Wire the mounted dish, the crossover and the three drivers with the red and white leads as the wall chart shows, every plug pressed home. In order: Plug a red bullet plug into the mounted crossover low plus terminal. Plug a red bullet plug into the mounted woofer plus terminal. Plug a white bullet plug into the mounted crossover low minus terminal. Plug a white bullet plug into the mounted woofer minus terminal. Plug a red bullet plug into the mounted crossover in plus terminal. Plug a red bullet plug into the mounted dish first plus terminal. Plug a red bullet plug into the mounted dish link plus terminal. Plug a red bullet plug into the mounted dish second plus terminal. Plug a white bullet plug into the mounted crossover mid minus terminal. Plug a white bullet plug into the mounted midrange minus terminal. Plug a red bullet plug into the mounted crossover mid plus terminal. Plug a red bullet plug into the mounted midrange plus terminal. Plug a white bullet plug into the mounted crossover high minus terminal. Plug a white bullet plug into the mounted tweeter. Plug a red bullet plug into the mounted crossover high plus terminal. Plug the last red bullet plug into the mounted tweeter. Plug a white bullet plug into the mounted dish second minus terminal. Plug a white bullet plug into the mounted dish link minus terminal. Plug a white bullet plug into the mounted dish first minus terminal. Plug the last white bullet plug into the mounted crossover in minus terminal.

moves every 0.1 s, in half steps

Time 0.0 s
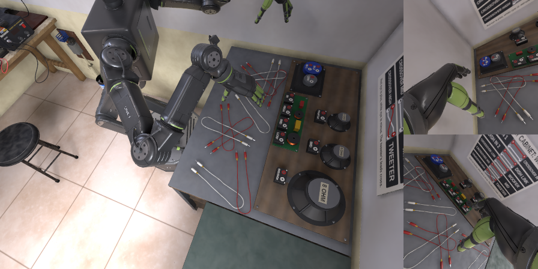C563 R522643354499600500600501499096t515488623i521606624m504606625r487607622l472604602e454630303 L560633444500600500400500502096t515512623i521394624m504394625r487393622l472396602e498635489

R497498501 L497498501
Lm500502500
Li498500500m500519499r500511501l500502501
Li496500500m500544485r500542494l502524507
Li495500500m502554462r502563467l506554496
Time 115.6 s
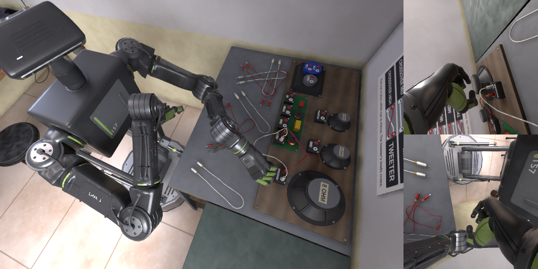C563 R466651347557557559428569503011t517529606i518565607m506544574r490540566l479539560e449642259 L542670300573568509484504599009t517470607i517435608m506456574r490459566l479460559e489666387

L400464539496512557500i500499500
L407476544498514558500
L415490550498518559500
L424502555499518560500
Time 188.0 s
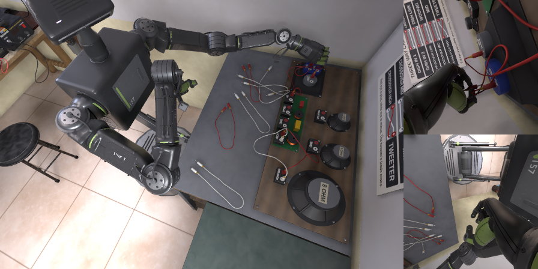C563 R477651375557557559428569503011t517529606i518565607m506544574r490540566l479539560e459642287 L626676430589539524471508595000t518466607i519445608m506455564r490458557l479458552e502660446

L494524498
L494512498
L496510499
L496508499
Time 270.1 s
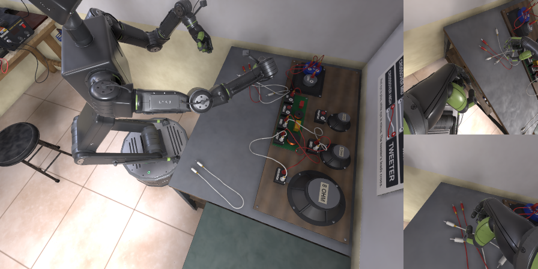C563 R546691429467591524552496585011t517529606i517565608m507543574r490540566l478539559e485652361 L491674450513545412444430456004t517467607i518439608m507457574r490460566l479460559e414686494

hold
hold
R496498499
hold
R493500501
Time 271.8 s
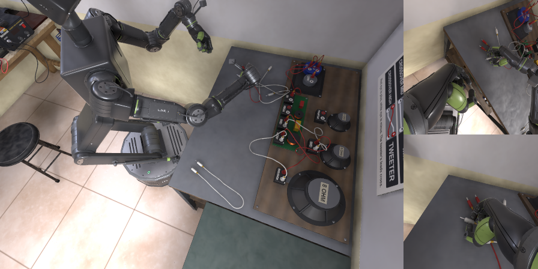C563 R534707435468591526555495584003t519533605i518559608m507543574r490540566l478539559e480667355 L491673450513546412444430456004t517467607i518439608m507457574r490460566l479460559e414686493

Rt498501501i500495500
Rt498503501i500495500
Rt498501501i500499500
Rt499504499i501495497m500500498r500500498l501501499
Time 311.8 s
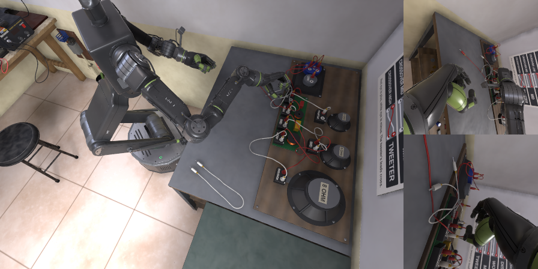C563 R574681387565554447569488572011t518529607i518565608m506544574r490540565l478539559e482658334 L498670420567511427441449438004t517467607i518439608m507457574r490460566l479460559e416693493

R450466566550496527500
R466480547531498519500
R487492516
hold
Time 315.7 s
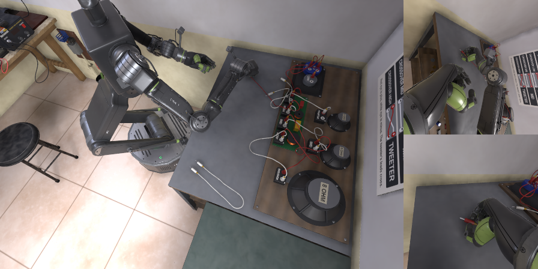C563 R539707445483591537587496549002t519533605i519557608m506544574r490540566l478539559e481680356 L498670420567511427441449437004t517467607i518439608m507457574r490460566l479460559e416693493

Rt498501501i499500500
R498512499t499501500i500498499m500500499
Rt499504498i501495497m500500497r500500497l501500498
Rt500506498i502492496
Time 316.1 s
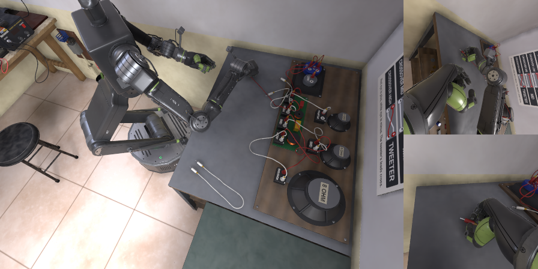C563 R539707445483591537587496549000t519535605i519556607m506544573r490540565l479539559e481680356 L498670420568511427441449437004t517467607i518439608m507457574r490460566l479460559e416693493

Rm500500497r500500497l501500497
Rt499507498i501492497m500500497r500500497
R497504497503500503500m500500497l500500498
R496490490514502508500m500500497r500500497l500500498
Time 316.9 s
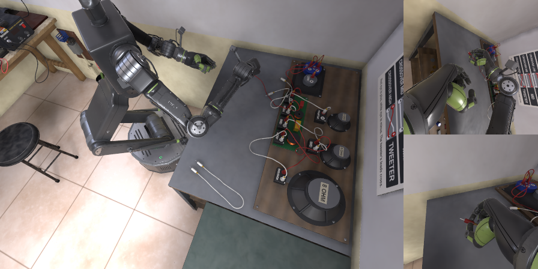C563 R537692439474581552586495551000t518535606i519555608m506544565r491541558l479540553e480676348 L498670420567511427441449438004t517467607i518439608m507457574r490460566l479460559e416693493

R479376451517478507500i502493496m500501498r499501498l500501498
R479376446512476503500t501507496m500501498
R476382441507470499500t501509496i501491496r499501499l500501499
R471388432503462497500r500502499
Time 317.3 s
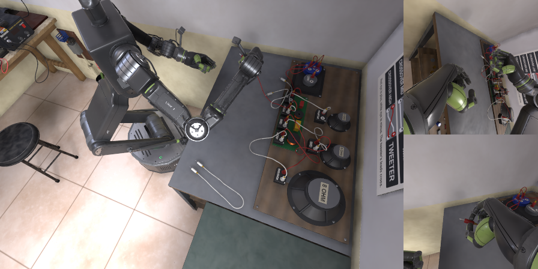C563 R533667428463575554576491564000t518535606i519555608m506545563r490542556l478541551e482666341 L498670420567511427441449438004t517467607i518439608m507457574r490460566l479460559e416693493

R465406421499456493500
R459436410496448490500
R455478404492442488500
R455526408488442487500
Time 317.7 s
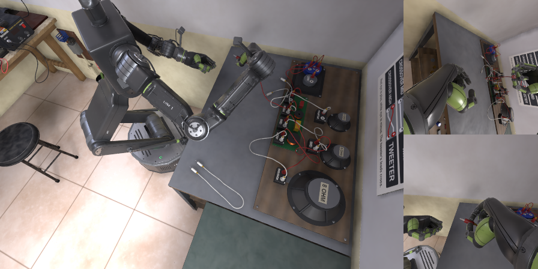C563 R525654409452579537548489587000t518535606i519555608m506545562r490543556l478542551e484658337 L498670420567511427441449438004t517467607i518439608m507457574r490460566l479460559e416693493

R459566421486448486500
R461594430488452487500e470508473
R466608441489456489500e468500468
R471616449489462489500e470502473
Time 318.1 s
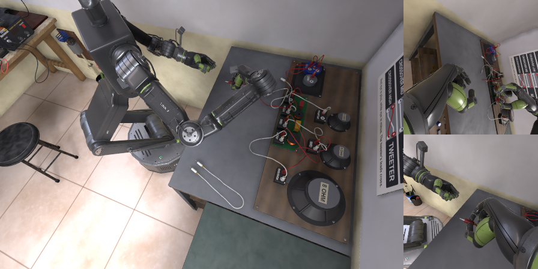C563 R517672392451586513514493599000t518535606i519555608m506545562r490543556l478542551e478658331 L498670420567511427441449438004t517467607i518439608m507457574r490460566l479460559e416693493

R474618457489468489500
R475620462491470490500
R477606467494472489500
R482576475496476490500
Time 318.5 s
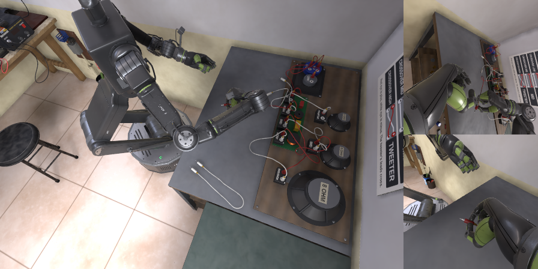C563 R512697383456590498491498600000t518535606i519555608m506545562r490543556l478542551e473663328 L498670420567511427441449438004t517467607i518439608m507457574r490460566l479460559e416693493

R489548485497484492500
R496528494t501508496i501493496
R498518499t501505498i501496498
R499512502t501504498
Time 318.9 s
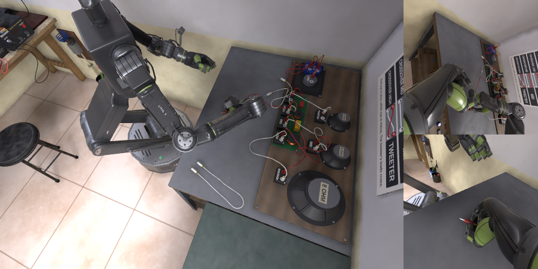C563 R511705381459591494484500599000t518535606i519555608m506545562r490543556l478542551e471665328 L498670420567511427441449437004t517467607i518439608m507457574r490460566l479460559e416693493

R499508502m500500501r500500501l500500501
Rt501505497
Rt501506497
Rt501507497i501495498l501500500
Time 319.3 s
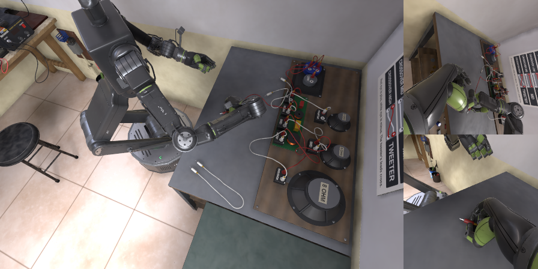C563 R511706381460591494484500599000t519535606i519555608m506545563r490543557l478542552e471665329 L498670420567511427441449438004t517467607i518439608m507457574r490460566l479460559e416693493

R497502501498500499500t501508496i501494497r500500499
Rt501509496i501493497m500500499
Ri501492496l500500499
R499498502500500500500
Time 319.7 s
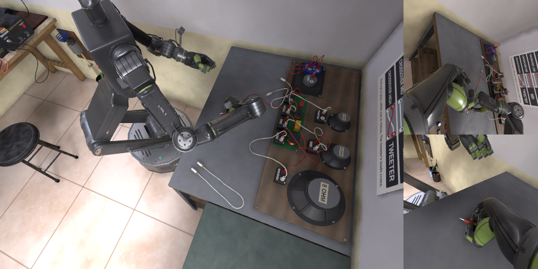C563 R511706381460591493484500599000t519535606i519555608m506545563r490543556l478542551e471665329 L498670420567511427441449437004t517467607i518439608m507457574r490460566l479460559e416693493

hold
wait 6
Rt500507496i501494497
R497500501t500503499i500498499
R498504499t500499500i500501500
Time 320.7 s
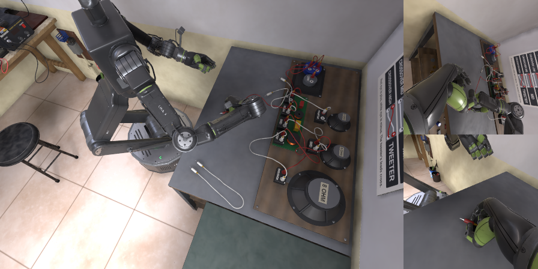C563 R511706381460591494484500599000t519535606i519555608m506545562r490543556l478542551e471665329 L498670420567511427441449437004t517467607i518439608m507457574r490460566l479460559e416693493

Rt500497500i500503500
Rt500495500i499505500
Rt499492500i498511500m500499505r500498504l500498504
Rt498492501i498512501m500499506r500499504l500499503
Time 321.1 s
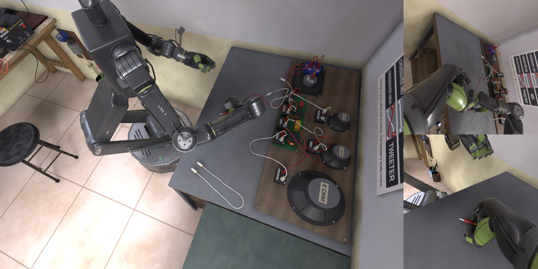C563 R511706381460592494484500599007t519530605i518559607m506544564r490542557l478541552e471665329 L498670420568511427441449437004t517467607i518439608m507457574r490460566l479460559e416693493

Rt498493501i499511501m500501507r500498507l501498506
Rt498495502i499507501m500500506l501500503
R499500502t499499501i500500501m500500506r500499506l501499505
R499496502t499504500i501494499m500499502r500500502l500500502
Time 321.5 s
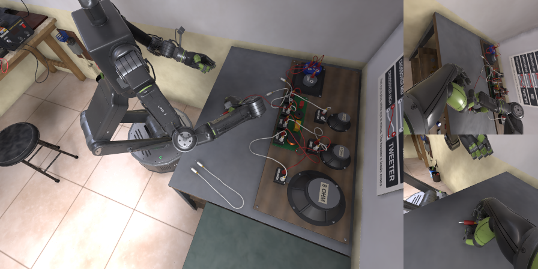C563 R511706381460592494484500599016t518525606i517569607m506544573r490540564l479540557e471665329 L498670420567511427441449437004t517467607i518439608m507457574r490460566l479460559e416693493

R498482499t499508498i501490497m500500497r500501498l500500498
R497462501t500508498i501491497m500500497r500500497l501500497
R497440501t501506498i501494498m500500497r500500497l501501498e507470488
R497428501t500497502i499505503m500499503r500500502l500499503e511452483
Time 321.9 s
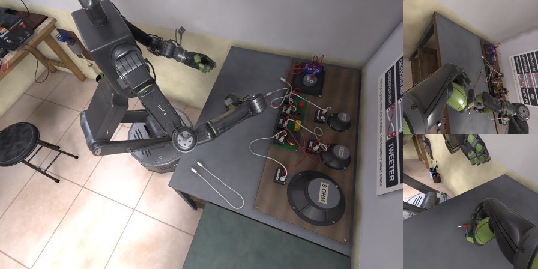C563 R511699381460591493484500599003t518534604i519559605m506544570r490540562l479540556e472662327 L498670420567511427441449438004t517467607i518439608m507457574r490460566l479460559e416693493

R497446501l500499503e508460486
R497472501
R499490502m500501502r500500502l500500501
Rl500500501
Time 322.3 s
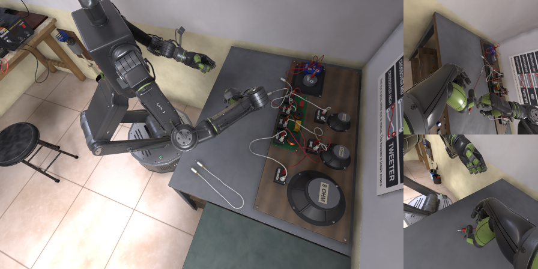C563 R511692381460592493484500599010t517529606i518565608m506543573r490540565l479539559e473656325 L498670420567511427441449437004t517467607i518439608m507457574r490460566l479460559e416693493

hold
hold
hold
R508490507494512493500t500499500i500501500
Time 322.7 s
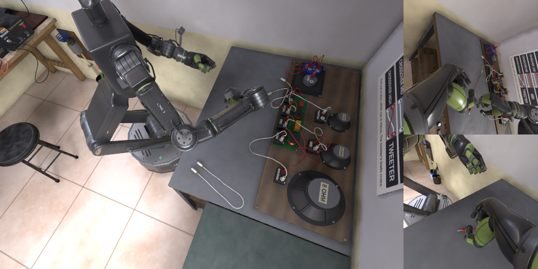C563 R511692381460591494484500599011t518529606i517565608m506544574r490540566l479539560e473656325 L498670420567511427441449437004t517467607i518439608m507457574r490460566l479460559e416693493

R521482517488524487500
R549474535485534479500
R576472552482542471500
R597474565482542469500
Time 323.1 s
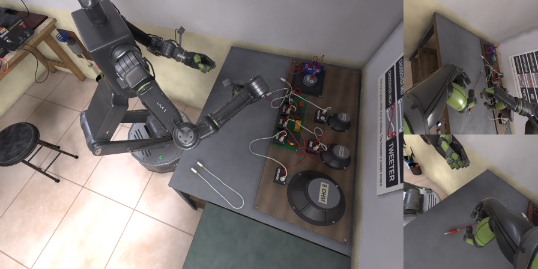C563 R522688387472596491508512599012t518528606i518566608m506544574r490540566l479539560e476654327 L498670420568511427441449437004t517467607i518439608m507457574r490460566l479460559e416693493

R605478571487538469500
R611484573489534468500
R609488572491532468500
R608490574494530467500
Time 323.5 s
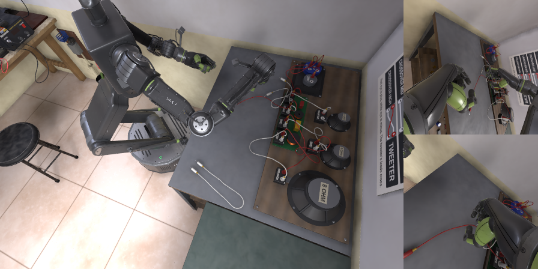C563 R545685402490599487536516592012t518528606i518566608m506544574r490540566l479539560e488658343 L498670420568511427441449437004t517467607i518439608m507457574r490460566l479460559e416693493

R610494575495528465500
R609500572494526461500
R605504571496526455500
R596512567499524450500
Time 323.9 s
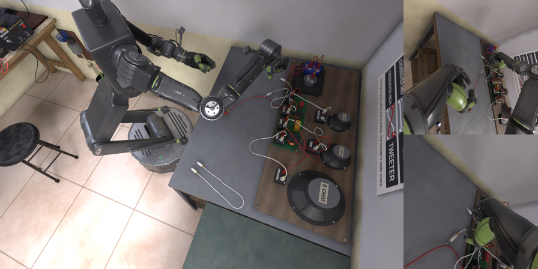C563 R570685417514598483557506582012t518528606i518566608m506544574r490540566l479539560e496660360 L499670420568511427441449437004t517467607i518439608m507457574r490460566l479460559e416693493

R584518560499522448500
R553516539500514457500
R524512521501508470500
R506506507500504483500
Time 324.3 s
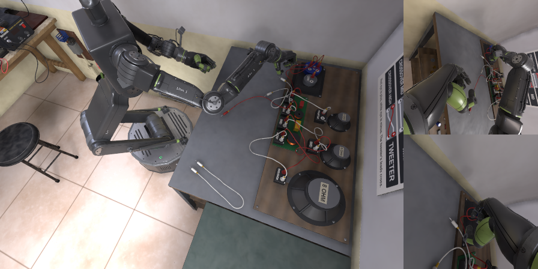C563 R584688426539590481565488575012t518528606i518566608m506544574r490540566l479539560e496664367 L498670420568511427441449438004t517467607i518439608m507457574r490460566l479460559e416693493

R499502504501502492500
hold
hold
hold
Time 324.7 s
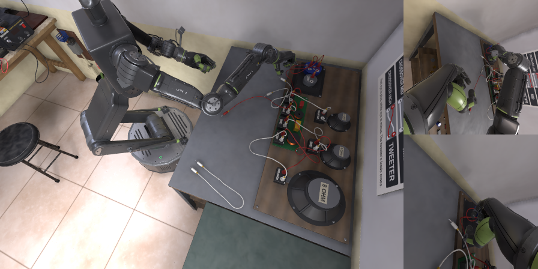C563 R584689426542589481565485574012t518528606i518566608m506544574r490540566l479539560e495666367 L498670420567511427441449438004t517467607i518439608m507457574r490460566l479460559e416693493

R498498499
hold
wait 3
R503518499
R505538498498500499500
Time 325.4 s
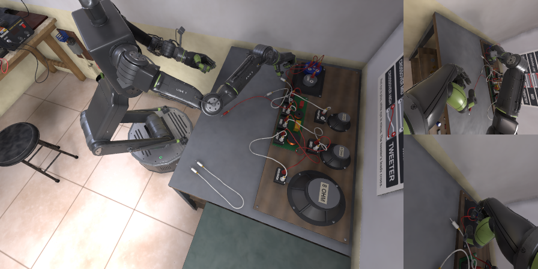C563 R585692426542589481565485574012t518528606i518566608m506544574r490540566l479539560e495666367 L498670420567511427441449438004t517467607i518439608m507457574r490460566l479460559e416693493

R508550497
R507546499
R503542499
R500534500
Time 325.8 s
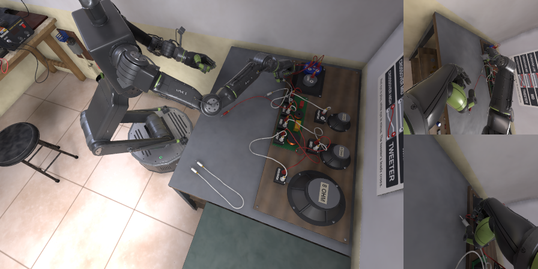C563 R586702425542588480565485574012t518528606i518566608m506544574r490540566l479539560e494669368 L498670420567511427441449437004t517467607i518439608m507457574r490460566l479460559e416693493

R498524499
R497518501t500505500i500495500
R497512501
Ri501495500
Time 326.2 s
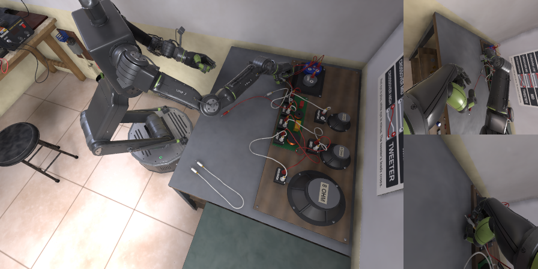C563 R586705425543588481565485574007t518532606i518564608m506544574r490540566l479539560e493671369 L498670420567511427441449438004t517467607i518439608m507457574r490460566l479460559e416693493

Ri501494499
hold
Rt500501500i501495500
Rt500502500i500496500
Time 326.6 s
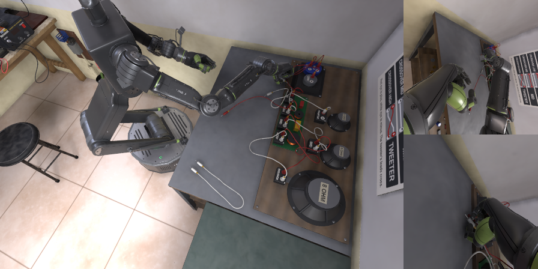C563 R586705425542588480565485574002t517534606i519559608m506544574r490540566l479539560e493671369 L498670420567511427441449438004t517467607i518439608m507457574r490460566l479460559e416693493

R497500501t500502500i500501500
Rt500500499i500498499
Rt501503498i501495498m500500498r500500498l500500498
Rt501506497i501491496m500500497r500500497l501500497
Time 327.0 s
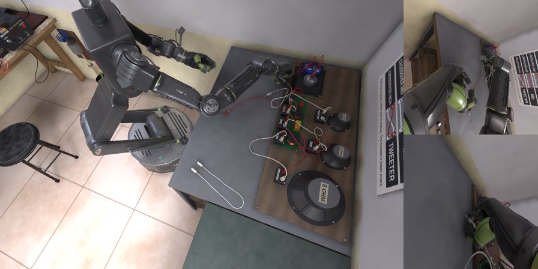C563 R586706425542588480565485574001t517535605i519557607m506544573r490540565l479539559e493671369 L498670420567511427441449438004t517467607i518439608m507457574r490460566l479460559e416693493

Rt501507497m500500497
Rt501507497i501492497m500500497r500500497l501501497
Rt501508497m500500497r500500497
Rm500500497l500500498
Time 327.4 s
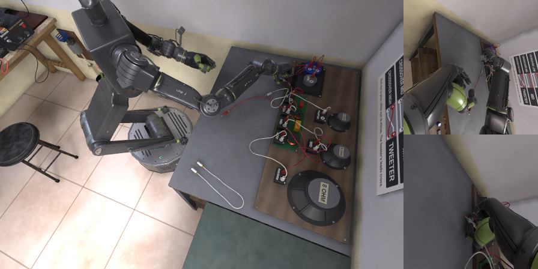C563 R586705425542588480565485574000t517535606i519556607m507544569r491540561l479540555e493671369 L498670420567511427441449438004t517467607i518439608m507457574r490460566l479460559e416693493

Ri501492496m500500497r499500497l500500498
hold
Rm500500497r500501497l500501498
hold
Rt501509496m500500497r500501498l500501498
hold
R498508499
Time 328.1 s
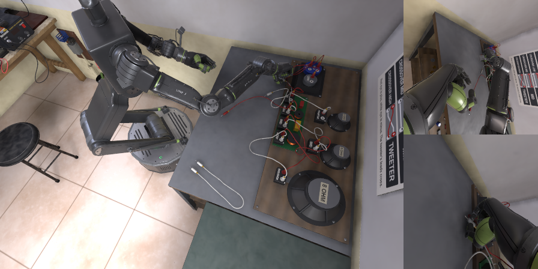C563 R586705425542588480565485574000t517535606i519556607m507544564r490541557l478541551e493671369 L498670420567511427441449438004t517467607i518439608m507457574r490460566l479460559e416693493

R501552496m500501499r500501499l500501499
R500596494497498501500
R473592491493486506500
R437578492490472515500
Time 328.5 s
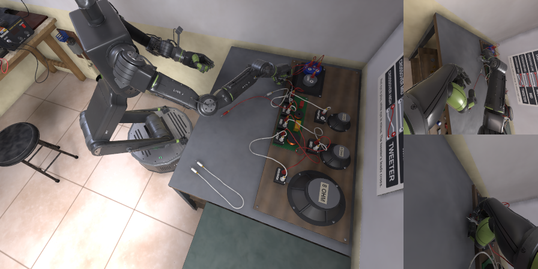C563 R586707425546587483562482577000t513540602i518560605m507545563r490542556l478542551e492672368 L496669420567511427441449438004t517467607i518439608m507457574r490460566l479460559e416692493

R516512504499504502500
hold
hold
hold
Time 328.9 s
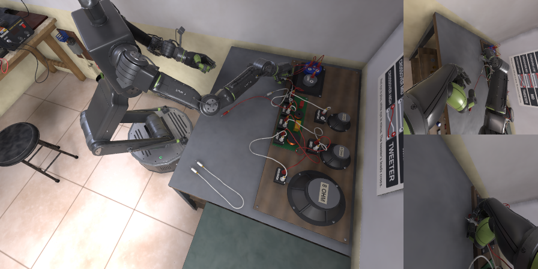C563 R588706426546587483563481575000t514537603i519556606m507545563r490542556l478542551e492671369 L498670420568511427441449437004t517467607i518439608m507457574r490460566l479460559e416693493

hold
R496504494
R485492494
R461482495499490504500
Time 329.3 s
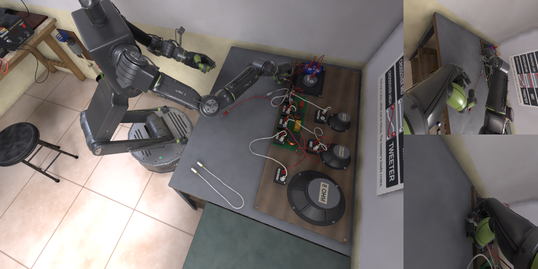C563 R586706426545587483563482576000t515536605i519556607m507545563r490542556l478542551e492671368 L498670420567511427441449437004t517467607i518439608m507457574r490460566l479460559e416693493

R431474496497476507500
R405472494496460511500t503507497i502492496r499501500
R391480493491446516500t503508497i502491496
R386490482491440518500
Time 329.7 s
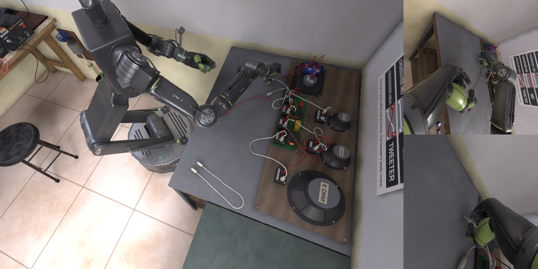C563 R569702425542590491542489590000t516536606i519556608m507545563r490543556l478542550e488669353 L498670420567511427441449438004t517467607i518439608m507457574r490460566l479460559e416693493

R385498469492436520500
R391502456491436522500
R401502447491438522500
R409504442494444519500
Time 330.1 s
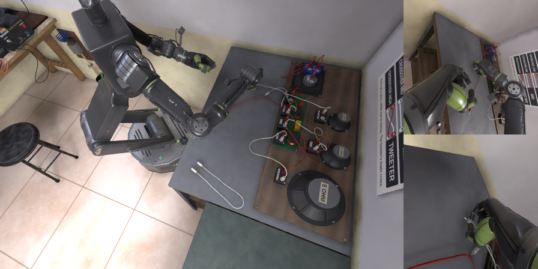C563 R546703416530595501499499600000t517535606i520555608m507545563r490543556l478542550e483661338 L498670420567511427441449438004t517467607i518439608m507457574r490460566l479460559e416693493

R420508442495450517500
R439512449496464511500
R457514463497480507500
R476514479499490504500t502507497i500493496
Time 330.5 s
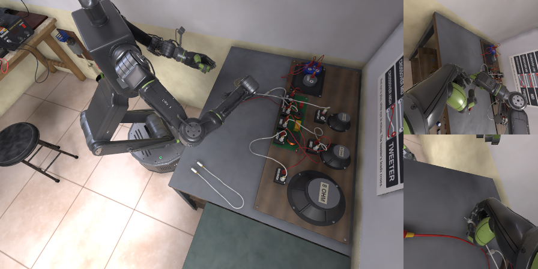C563 R532706406521598505473501596000t517535606i520555608m507545563r490543556l478542550e478655329 L498670420567511427441449438004t517467607i518439608m507457574r490460566l479460559e416693493

R490514494t502504498i500496498
R496516499t502506497i501495497
Rt501507497
Rt501508497i501494498
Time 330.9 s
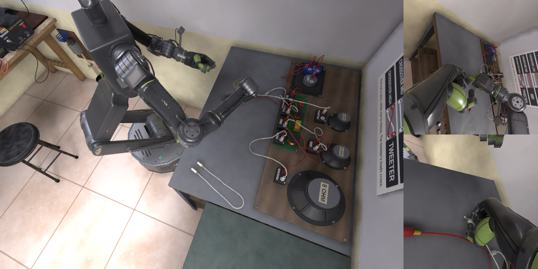C563 R531706405521598506471500596000t517535606i519555606m507545563r490543556l478542550e478655329 L498670420568511427441449437004t517467607i518439608m507457574r490460566l479460559e416693493

Rt501509496i501493497
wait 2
L499498502
R496512499497500501500
Rt501507497i501494498
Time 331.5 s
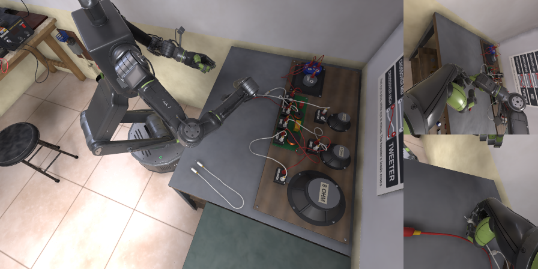C563 R531706405520598506471500596000t517535606i519555606m507545563r490543556l478542550e478655329 L498670420567511427441449438004t517467607i518439608m507457574r490460566l479460559e416693493

R497512497t500503499i500498499
R498512495t500499500i500501500
R500510496t500497500i500503500
R499504497t501494501i500504501
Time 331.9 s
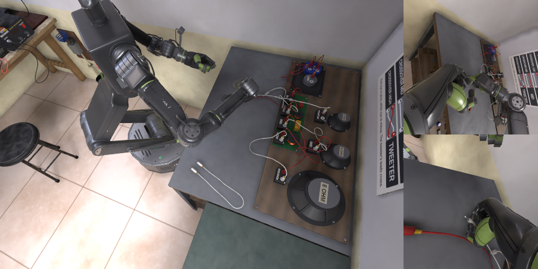C563 R532706405520598506471500596002t517534605i519558605m507545563r490543556l478542550e478655329 L498670420567511427441449438004t517467607i518439608m507457574r490460566l479460559e416693493

R498488499t501493502i499508502m500499505r500499502l500499501
R497464501t501493502i498509502m500498507r500498506l501498505
R499432502t500498500i498505501m500498507r500499504l500498504
R497416501t500501500m500500506l501499506
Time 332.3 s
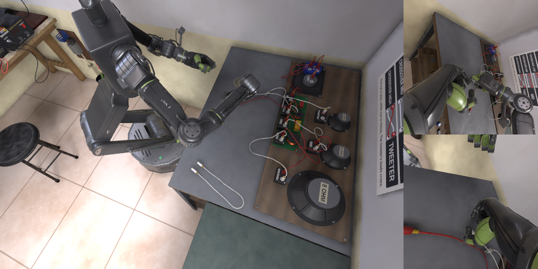C563 R532700404520598505471501596013t518526607i518566607m507543569r490541561l478540554e479653329 L498670420567511427441449437004t517467607i518439608m507457574r490460566l479460559e416693493

R497434501i500499500m500501504r500498503
R497466501m500501503r500498504l501500504
R499488502l500500502
Rr500500502
